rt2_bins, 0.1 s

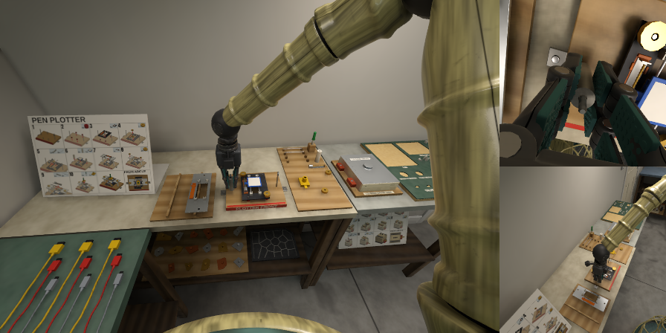R 657 40 64, 0 0 -100, 3 -100 0, 15. Base. Head -3 39. Camera 136 -5 550, 78 -4 -63, -5 -100 0

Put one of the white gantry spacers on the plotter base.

0 128 128 128 128 128 128 190 128 128 128 128 128
